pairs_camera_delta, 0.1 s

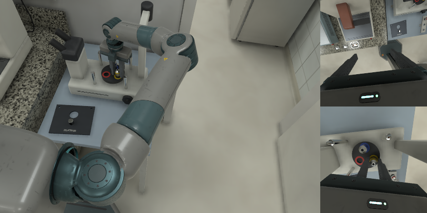R -199 -158 1180, -8 55 83, 93 34 -13, 31. L -680 -209 702, -8 55 83, 99 16 -1, 128. Base. Camera 1032, 8 -55 -83

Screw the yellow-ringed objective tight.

R: position x=+0 y=+0 z=+0 rotation rx=+2.7 ry=-19.1 rz=-28.9 | L: position x=+0 y=+0 z=+0 rotation rx=+0.0 ry=-0.1 rz=+0.0 | base forward=+0 left=+0 turn_left=+0.0
